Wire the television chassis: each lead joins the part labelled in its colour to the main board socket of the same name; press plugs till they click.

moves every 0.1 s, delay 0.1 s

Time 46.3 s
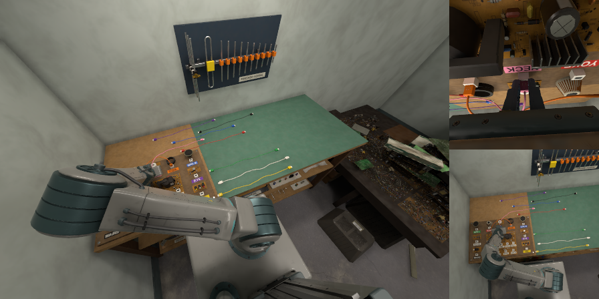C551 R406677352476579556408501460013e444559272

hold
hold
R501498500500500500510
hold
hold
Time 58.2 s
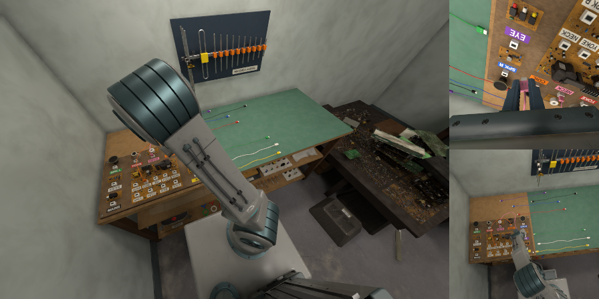C551 R439653364486590541428519434013e476531294

R486513470505514514500
R488518474504515514500
R491525480504515513500
R493528485504514512500
R496528490504511510500
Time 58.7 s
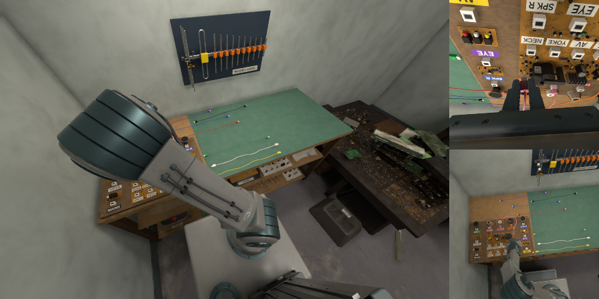C551 R435662354479583551412506453013e465537283

R497524494503508508500
R499518497502505505500
R500511499
R500505499
hold
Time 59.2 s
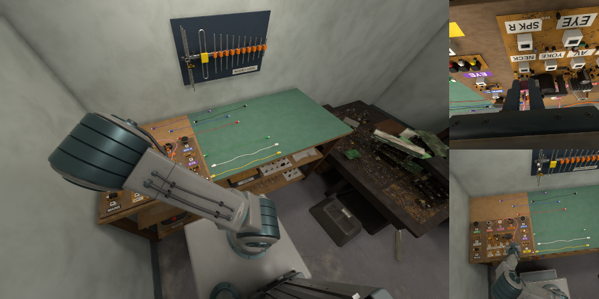C551 R434670352477579556408501461013e458543284

hold
hold
R500503499499501500500
R499507498
R499508499
R500506500
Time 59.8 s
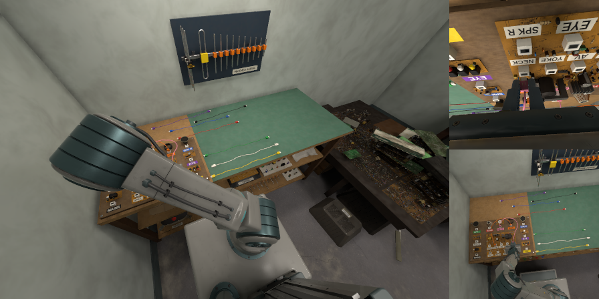C551 R434672351477580556408501461013e456544285

R501506500
R500507500
R500508499
R500510500498500500500
R500511500
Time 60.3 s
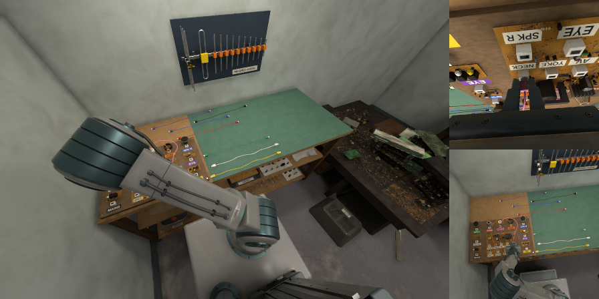C551 R434675352477579556408500462013e454546286

R500511500
hold
R501508500498500498500
R501504500498500498500
R501499500499500499500
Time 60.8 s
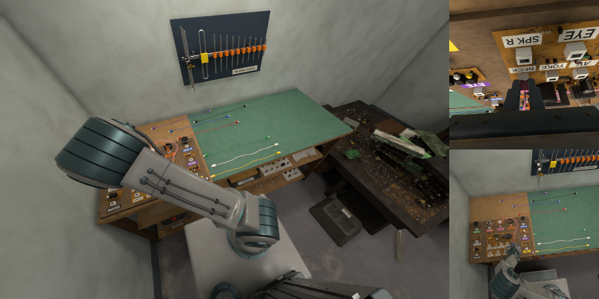C551 R434676352477580556408500462013e454547287

hold
hold
hold
hold
R501498500501501500510
hold
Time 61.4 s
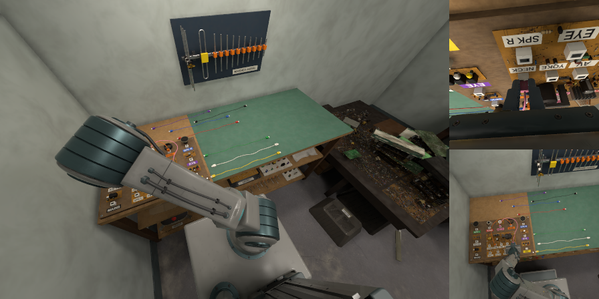C551 R434675351477580556408500462022e455546286

R500499500500500500500
hold
R500498499
R502493495
R504485492498502501500
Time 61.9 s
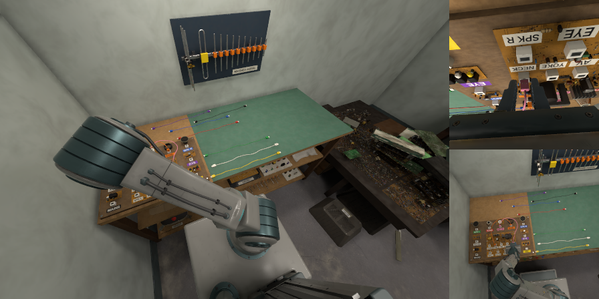C551 R434674351477580556408500462023e456545285

R506476491495504502500
R506470496491507504500
R505468503487510505500
R502472513485512506500
R501476520484512506500
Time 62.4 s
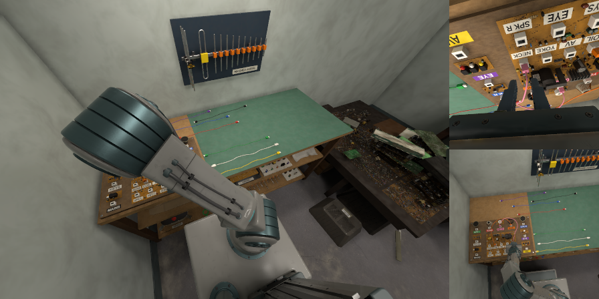C551 R436661350478587545404488476023e471533288

R501482526485512506500
R501486530485512507500
R501491531484512507500
R501494533484512507500
R501497533484512506500
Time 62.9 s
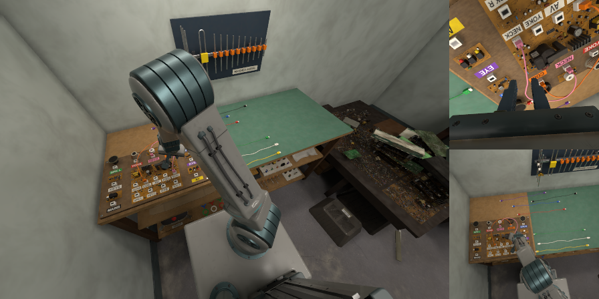C551 R436654365476594525403474502023e483530306

R500499533484512507500
R500500533484511507500
R501500534485512507500
R501499534485512506500
R500500533485512507500
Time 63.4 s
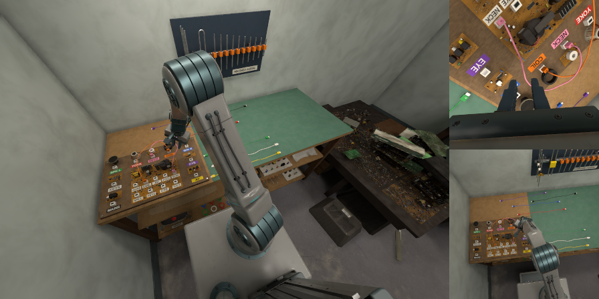C551 R436654383468595503411468532023e486537323

R501500533484512507500
R501501533484512507500
R501501533485512506500
R501502533485512507500
R501503533485512507500
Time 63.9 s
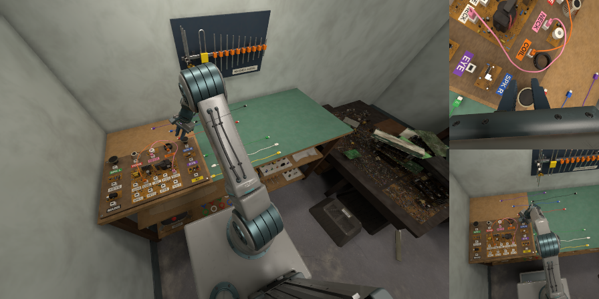C551 R436654398457589487422471556023e488549339

R501505533484512507500
R500508532484512507500
R501511531484512507500
R501513529485512507500
R500516528485512506500
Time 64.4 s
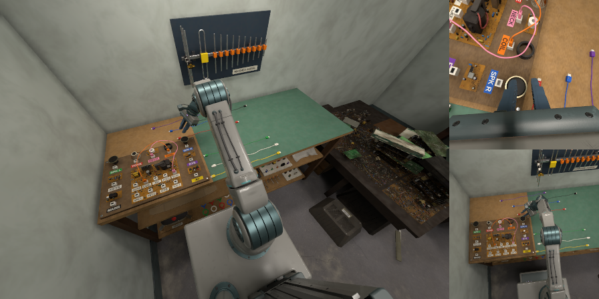C551 R436659414443578474439482577023e491568356

R499519526485512506500
R498522523485512507500
R498522518487511506500
R496522513490509505500
R495518508493506503500
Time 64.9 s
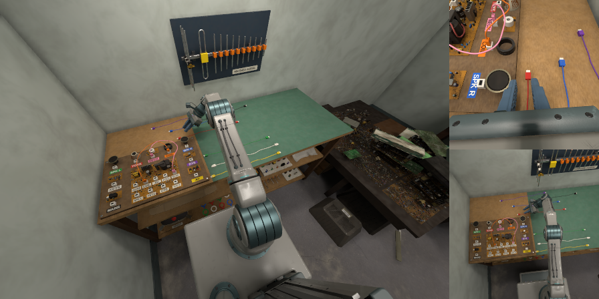C551 R435669424431566469456497590023e496592366

R496513504496503502500
R498506501
R499502500
hold
hold
hold
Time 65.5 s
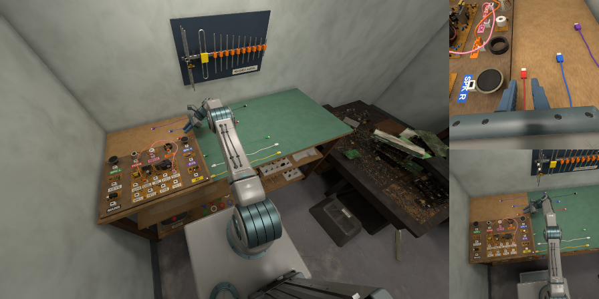C551 R434673425429563468459500591023e496597367

R495504497500501500500
R488509494499501501500
R481514491498501501500
R478518490498501501500
R482518491
R487515494
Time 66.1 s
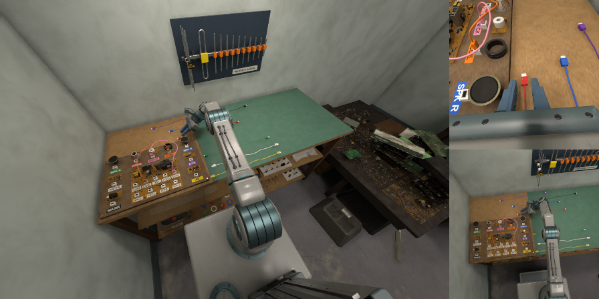C551 R426680421428562468460501592023e493601367

R494511498
R497508499
R499504499
hold
R500500500
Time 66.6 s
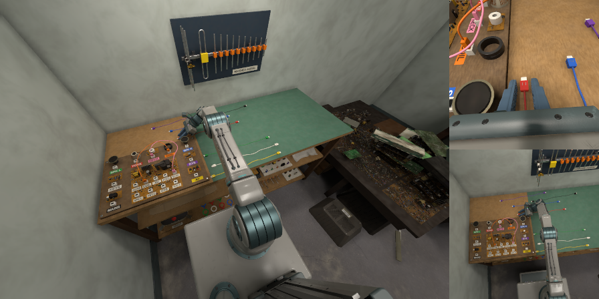C551 R424683420428562468460501592023e492604366

R500500500499500500477
hold
hold
hold
hold
R500496500
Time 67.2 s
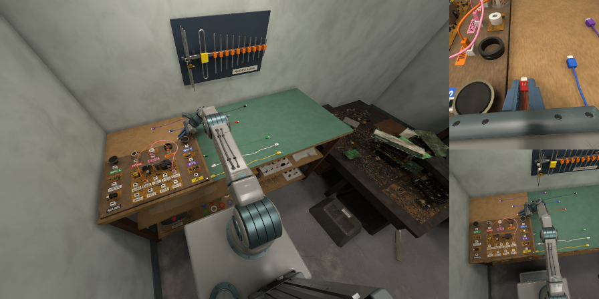C551 R424683420428561467460502592013e492604367

R500492500
R500486500
R500484500
R500485500
R500489500
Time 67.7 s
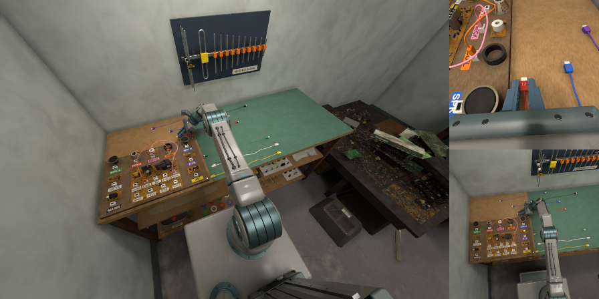C551 R424677420428561467460502592013e492599366

R500494500
hold
hold
R500496496502498499500e496491497
R500492491504496498500e492482494
R499486484507492496500
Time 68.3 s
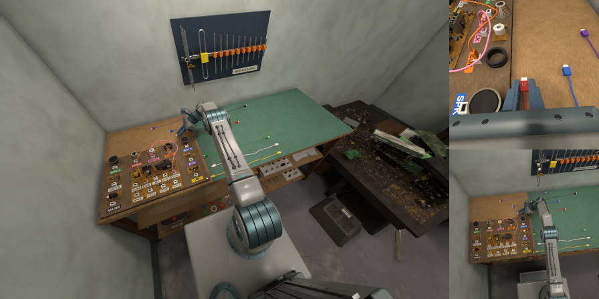C551 R424675419429562467459501591013e490595365

R499482478509488495500
R499478474511486494500
R499477471512485494500
R499477471513485494500
R499477471514485495500
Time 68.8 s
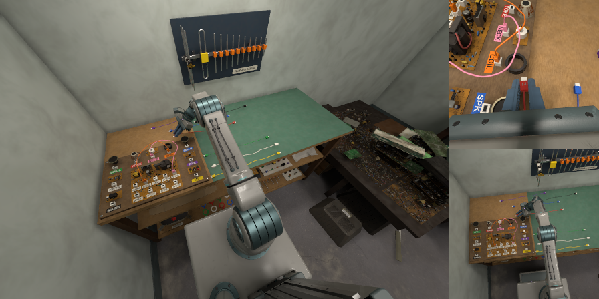C551 R424665408442574466440490579013e485574356

R499479471514485496500
R499481470514485496500
R499484470514486496500
R499486469514486496500
R499488469514486496500
